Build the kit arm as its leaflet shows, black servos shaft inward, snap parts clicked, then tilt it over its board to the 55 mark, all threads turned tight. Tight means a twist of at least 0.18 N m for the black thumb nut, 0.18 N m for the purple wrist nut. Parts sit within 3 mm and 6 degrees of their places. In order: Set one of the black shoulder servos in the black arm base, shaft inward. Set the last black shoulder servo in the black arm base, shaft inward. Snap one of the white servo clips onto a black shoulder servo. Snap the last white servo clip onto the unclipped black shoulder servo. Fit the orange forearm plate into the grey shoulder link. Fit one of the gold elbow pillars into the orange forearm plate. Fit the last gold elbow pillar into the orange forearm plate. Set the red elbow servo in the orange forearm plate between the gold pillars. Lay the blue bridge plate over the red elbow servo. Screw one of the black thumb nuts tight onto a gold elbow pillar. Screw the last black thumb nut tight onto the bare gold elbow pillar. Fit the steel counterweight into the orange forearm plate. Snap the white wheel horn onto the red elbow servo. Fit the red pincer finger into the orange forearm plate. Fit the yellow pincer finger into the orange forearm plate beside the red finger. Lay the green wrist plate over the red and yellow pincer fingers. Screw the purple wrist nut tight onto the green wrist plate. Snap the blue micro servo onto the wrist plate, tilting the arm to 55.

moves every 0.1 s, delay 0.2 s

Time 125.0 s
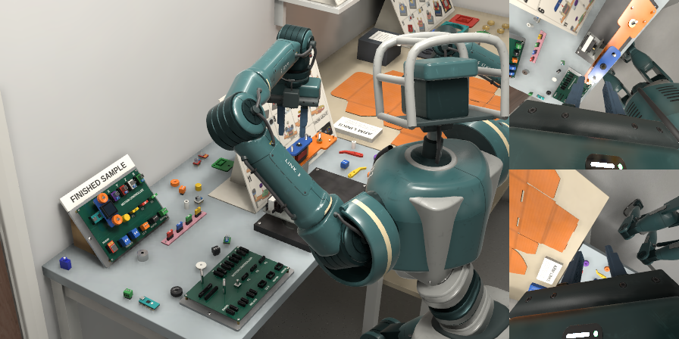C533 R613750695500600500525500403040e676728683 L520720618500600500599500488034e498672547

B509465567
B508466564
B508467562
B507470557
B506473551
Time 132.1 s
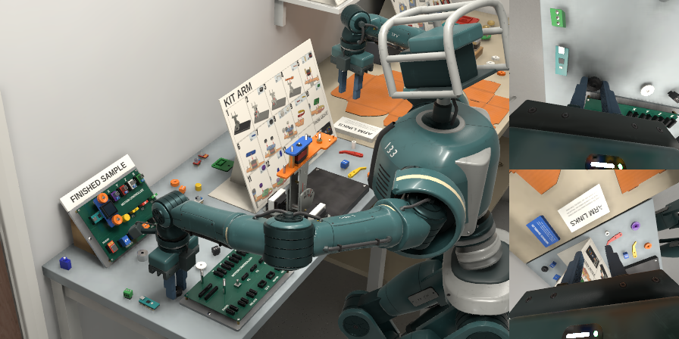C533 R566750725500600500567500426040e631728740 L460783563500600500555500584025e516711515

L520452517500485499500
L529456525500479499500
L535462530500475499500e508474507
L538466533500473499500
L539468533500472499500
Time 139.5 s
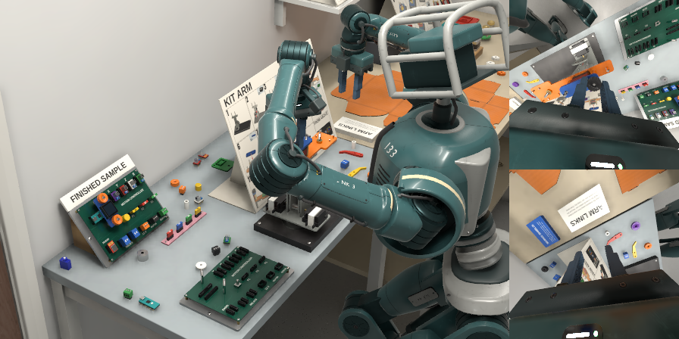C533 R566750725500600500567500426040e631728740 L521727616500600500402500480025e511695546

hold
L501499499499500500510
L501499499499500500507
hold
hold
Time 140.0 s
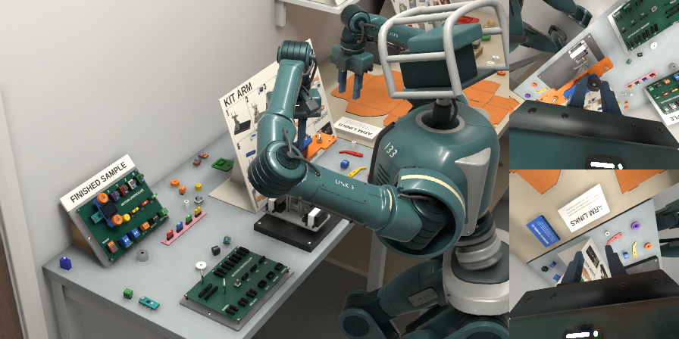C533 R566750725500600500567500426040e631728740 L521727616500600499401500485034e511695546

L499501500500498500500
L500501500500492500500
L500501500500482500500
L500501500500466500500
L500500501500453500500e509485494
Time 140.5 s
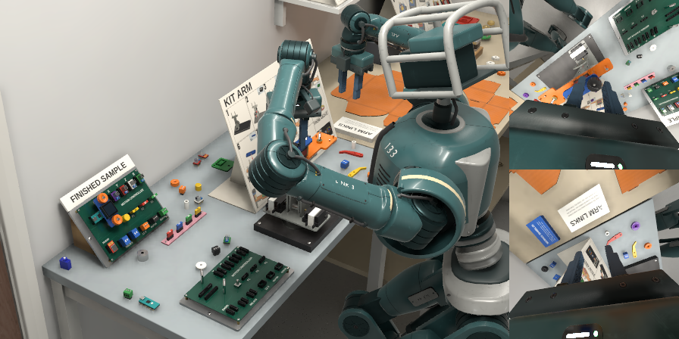C533 R566750725500600500567500426040e631728740 L521727616500600499403500476032e512694546

L500500500500447500500
L500500500500446501500
L500500500500446500500e511484495
L500500500501446500500
L500500500501445500500
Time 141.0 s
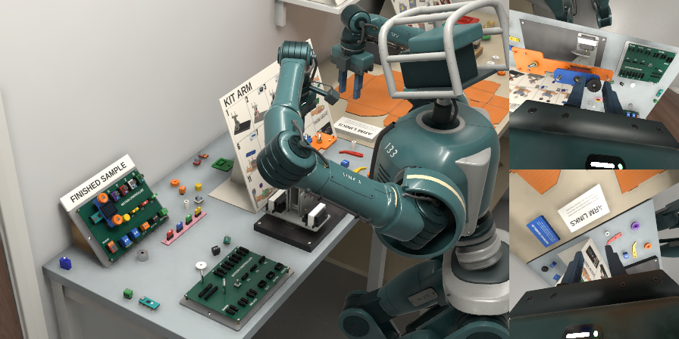C533 R566750725500600500567500426040e631728740 L521728616500600499459499409032e517686544

L500500500500445500500e514484498
L500500501500445500500
L500500501500446500500e515483499
L500500500500446500500
L500500500500445500500
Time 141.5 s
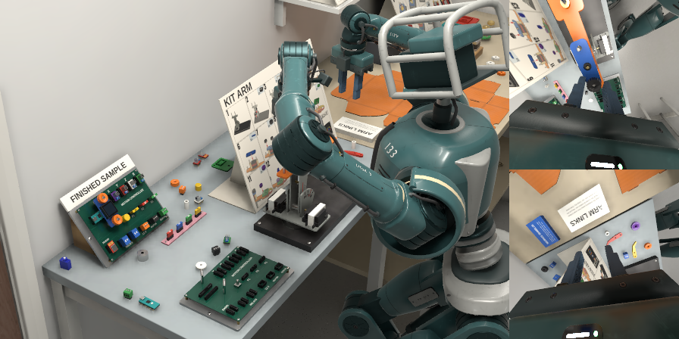C533 R566750725500600500567500426040e631728740 L521728616500600499557499418032e524678542

L500500500500445500500e518483500
L500500500500445501500
L500499500500445501500
L500500500500446500500e520484503
L500500500500445500500
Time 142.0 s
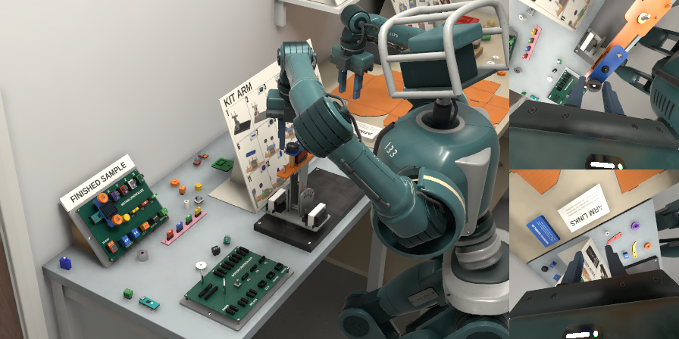C533 R566750725500600500567500426040e631728740 L521728616500600499600500507032e533669543

L500500500500445501500e513492503
L500500500500445501500e503499500
L500500499501446500500e498501499
L500500500501445500500e499500499
L500500500500445500500e499501500
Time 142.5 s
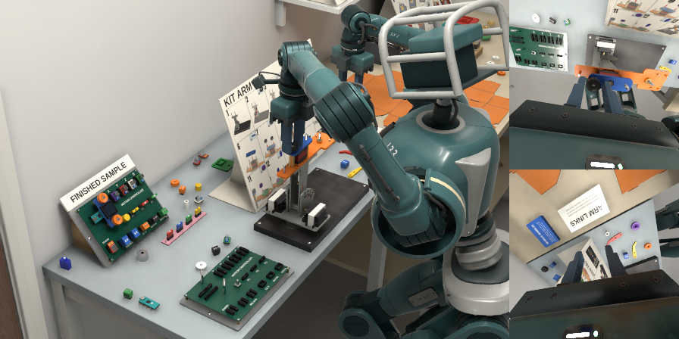C533 R566750725500600500567500426040e631728740 L521727616500600499545501589032e539665544

L500500500500445500500e501500501
L500500500500445500500e502498501
L500500500500445500500e501499501
L500500500500449500500e497502500
L500500500500468500500
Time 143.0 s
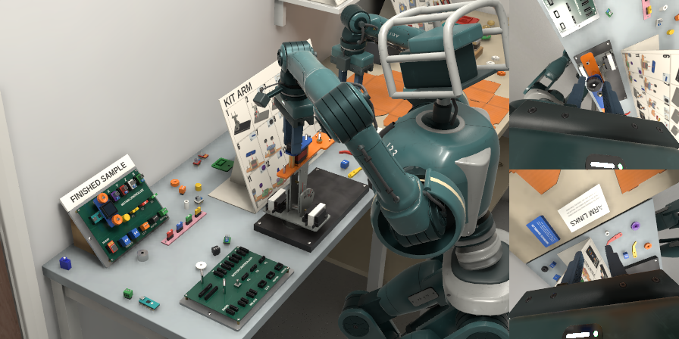C533 R566749725500600500567500426040e631728740 L521727616500600500447500585032e539665544

hold
hold
L500500500500500500482
hold
hold
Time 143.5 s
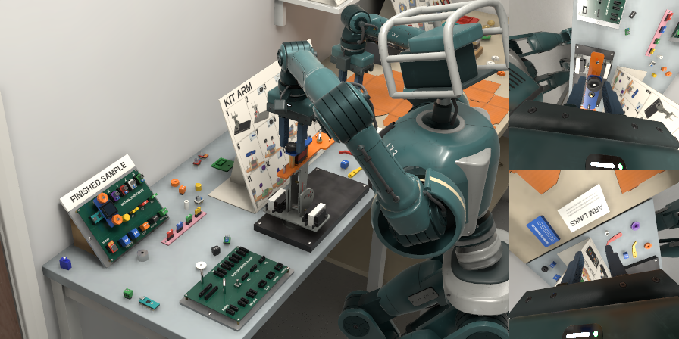C533 R566750725500600500567500426040e631728740 L521727616500600500419500558032e539665544

hold
L500500500500504500500
L500500500500522500500
L500500500500542500500
L500500500500551500500
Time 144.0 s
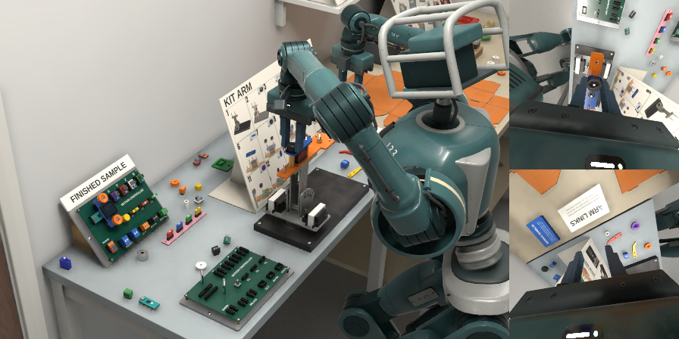C533 R566750725500600500567500426040e631728740 L521727616500600499422500563025e537666544

L500500500500552500500
L500500500500552500500
L500500500500552500500
L500500500500552500500
L500500500500552500500e486514501
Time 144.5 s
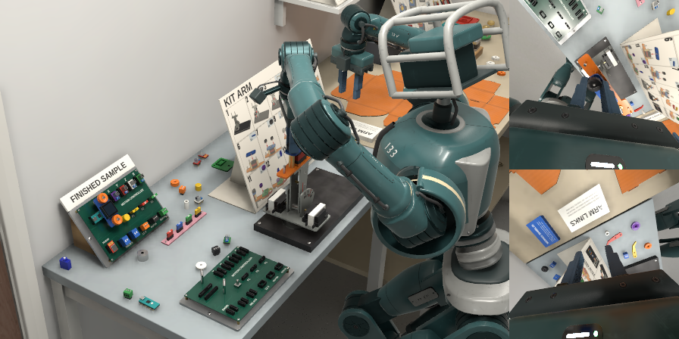C533 R566750725500600500567500426040e631728740 L521728616500600500506500600025e526675542

L500500500500553500500
L500499500499553500500
L500499500499553500500
L500499501500552500500e490514503
L500499501500552500500
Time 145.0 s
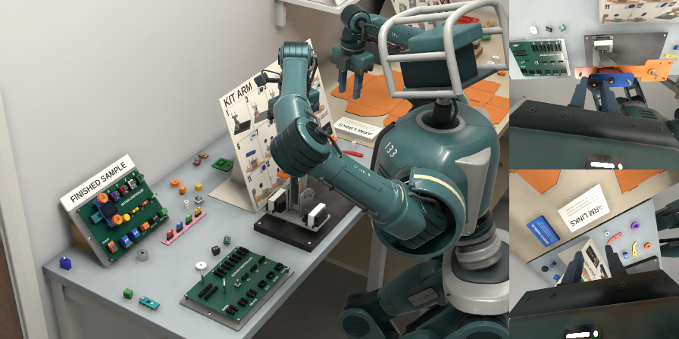C533 R566750725500600500567500426040e631728740 L521728616500600499586500551025e519684543

L500499501500553500500
L500499500500552500500e490513503
L501499500500552500500e493509502
L501499500500552500500e497504501
L501499500500552500500e499503501
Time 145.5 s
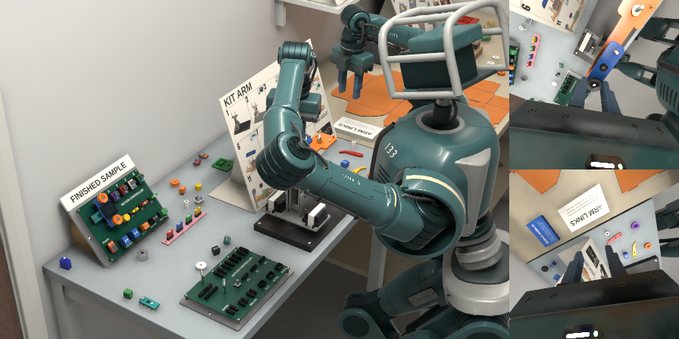C533 R566749725500600500567500426040e631728740 L521728616500600499594500466025e514690544

L501499500500552500500e500500500
L501499500500553500500e501498499
L501499500500552500500e500500500
L501499500500552499500e500500500
L501499500500553499500e500500501
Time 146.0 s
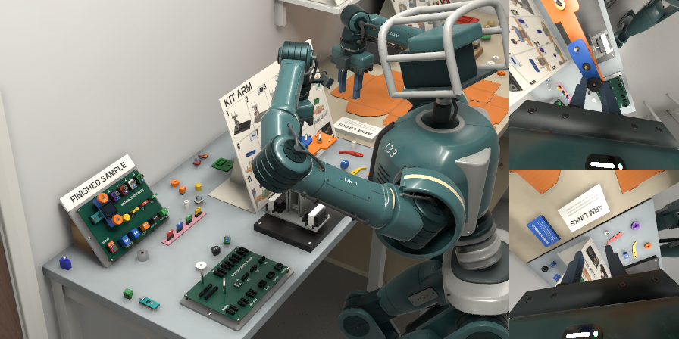C533 R566750725500600500567500426040e631728740 L521728616499600500514500401025e513691545

L501499500500552500500e502498500
L501499500500552500500e499502501
L501499499500552500500e500500500
L501499499500552500500e499501501
L501499499500548500500
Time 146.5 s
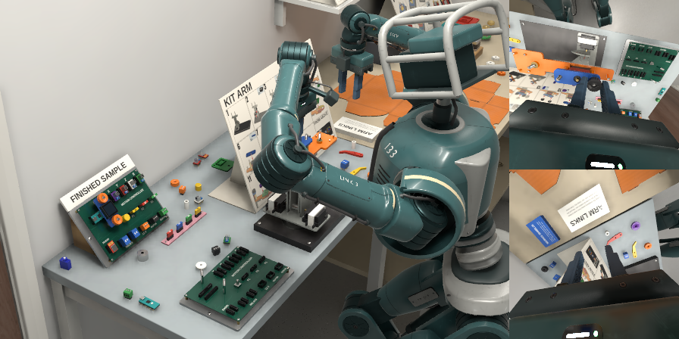C533 R566750725500600500567500426040e631728740 L521728617500600500425500434025e513692545

L501499499500531500500
L501499499500512500500
hold
hold
L500499499499499501510
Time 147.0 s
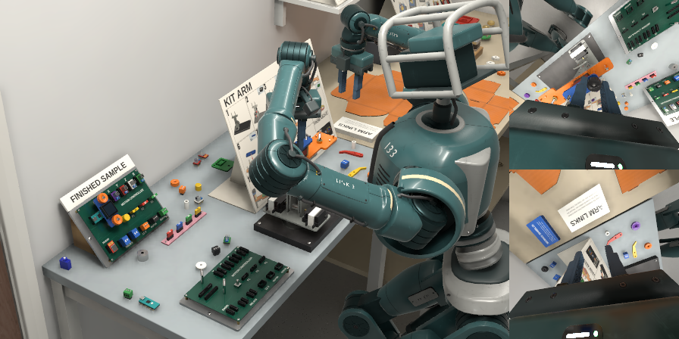C533 R566750725500600500567500426040e631728740 L521728617500600500401500484025e512694546

L500499499499499501507
hold
L500500500
L500500500500496500500
L500500500500478500500
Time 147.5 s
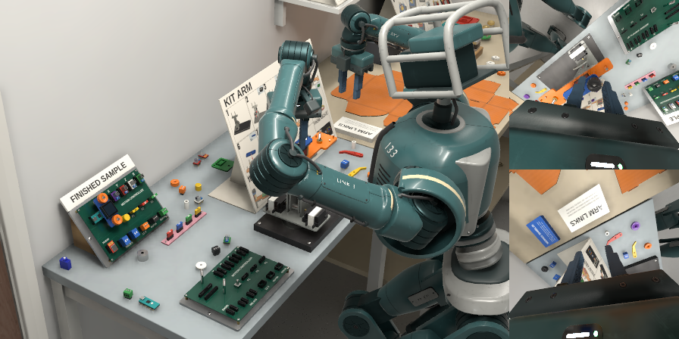C533 R566750725500600500567500426040e631728740 L521728616500600499401499484032e512694546

L500500500500459500500e508487495
L500500500501450500500
L500500500501448500500
L500500500500447500500e511484496
L500500500500447500500
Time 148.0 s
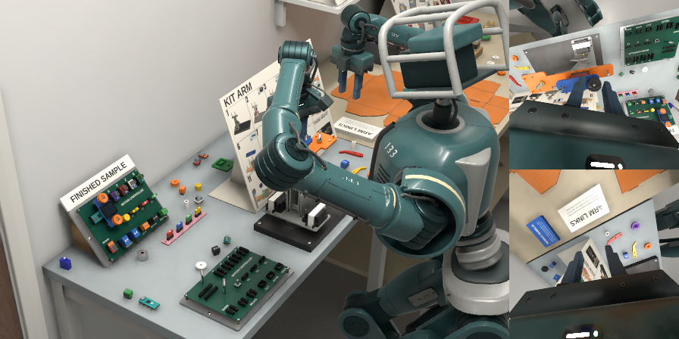C533 R566750725500600500567500426040e631728740 L521727616499600500428499430032e515689544

L501500500500448500500e512484496
L500500500501448500500
L500499501501448500500e514484498
L500500500500448500500
L500500500500448500500
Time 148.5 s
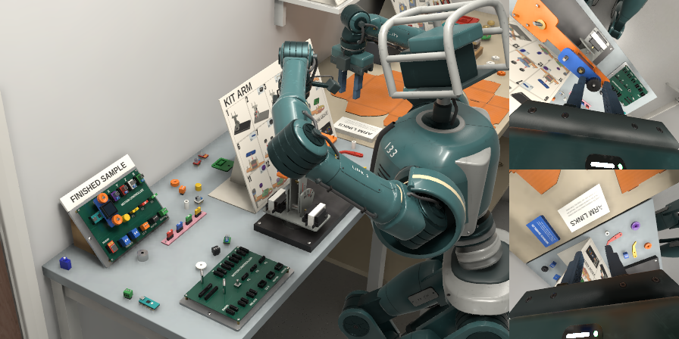C533 R566750725500600500567500426040e631728740 L521728616500600500518500402032e522680542

L500500500500448500500e515484500
L500500500500448500500
L500500500500448500500
L500500500500448500500e519484501
L500500500500447501500
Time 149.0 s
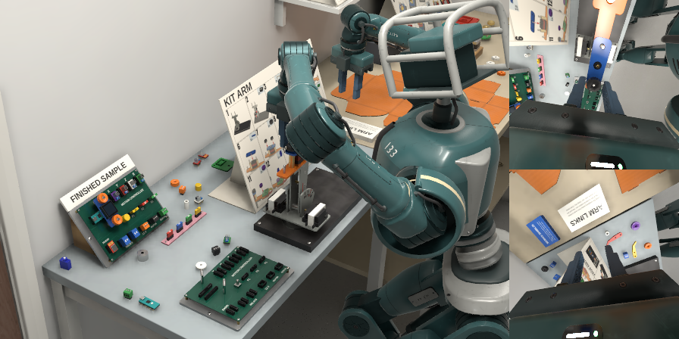C533 R566750725500600500567500426040e631728740 L521728616500600499592500460032e530672543

L500500500500447501500
L500500500501448500500
L500500500501448500500e510493502
L500500500500448501500e503498501
L500500500500448500500e500500501
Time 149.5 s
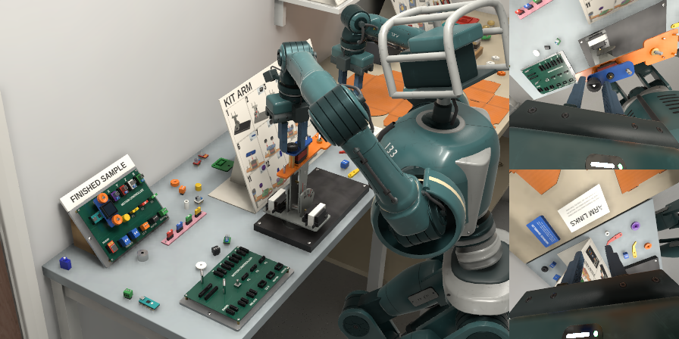C533 R566750725500600500567500426040e631728740 L521728616500600500584500555032e539665544

L500500500500448500500e500500500
L500500500500447500500e498501500
L500500500500448500500e499500500
L500500500500448500500e501499500
L500500500500448500500e501500500
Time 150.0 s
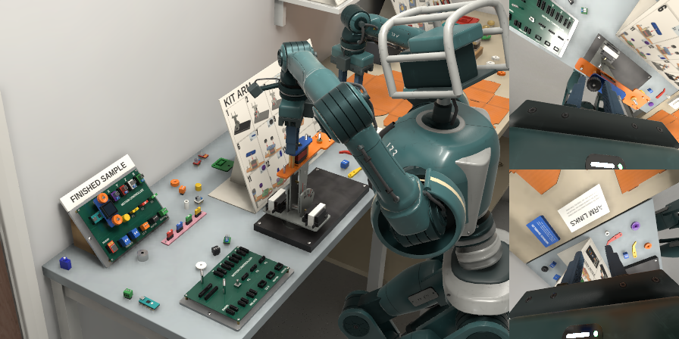C533 R566750725500600500567500426040e631728740 L521728616500600500501500600032e538665544

L500500500500448500500e501500500
L500500500500451500500e503498501
L500500500500470500500
L500500500500489500500
hold
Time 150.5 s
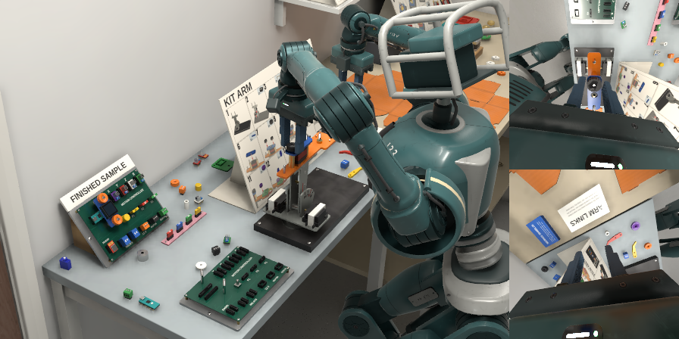C533 R566750725500600500567500426040e631728740 L521728616500600500421500561032e540664545

L500500500500500500482
hold
hold
hold
L500500500500504500500
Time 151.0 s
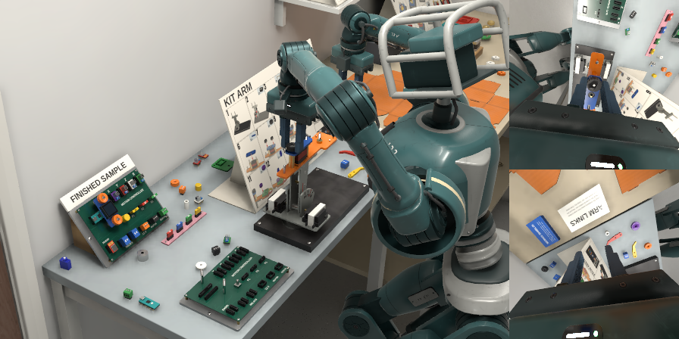C533 R566750725500600500567500426040e631728740 L521728616500600500418500558025e540664545

L500500500500522500500
L500500500500542500500
L500500500500551500500
L500499500500552500500
L500499500500552500500
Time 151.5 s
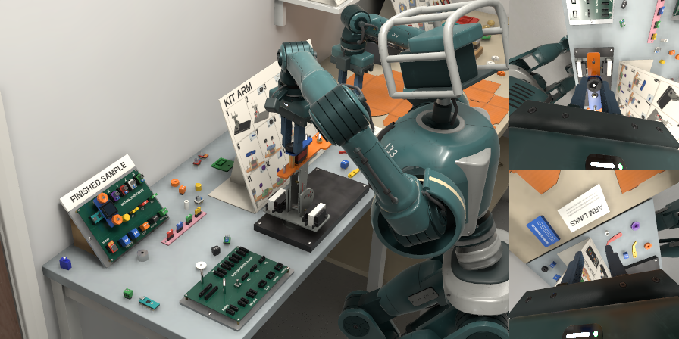C533 R566750725500600500567500426040e631728740 L521728616500600500449500586025e534669543

L500499500500552500500e485514499
L500499500500552500500
L500499500500552500500
L500499500500552500500
L500499500500552500500e487513502
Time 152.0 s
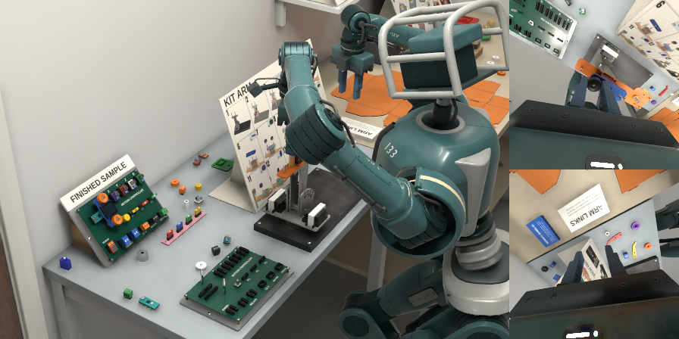C533 R566750725500600500567500426040e631728740 L521728616500600500543500590025e524677542

L500499500500553500500
L500499500500552500500
L500499500500552500500
L500499500500552500500e491513504
L500498500500552500500
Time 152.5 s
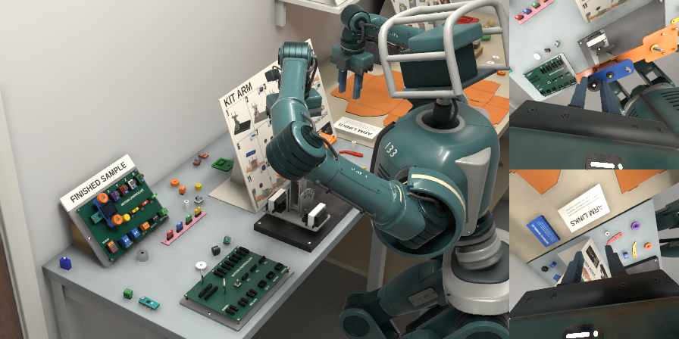C533 R566750725500600500567500426040e631728740 L521728616500600500599500514025e517686543

L500498500500552500500
L501498500500552500500e493510504
L501498500500552500500e498502502
L501498500500552500500e501498500
L501498500500553500500e500500500
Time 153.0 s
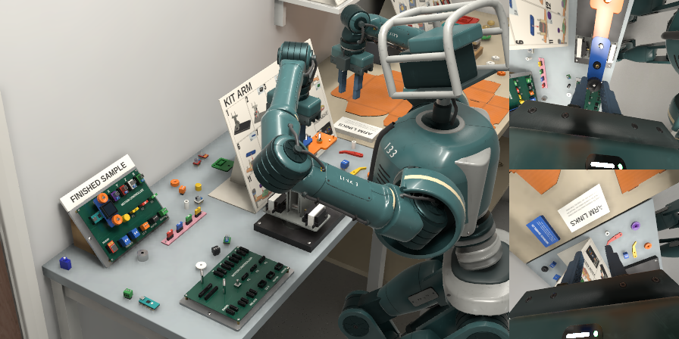C533 R566750725500600500567500426040e631728740 L521728616500600500567500426025e513691545

L501498500500553500500e500500500
L501498500500553500500e500500501
L501498500500552500500e502497499
L501498500500553500500e500500500
L501498500500553500500e500500500
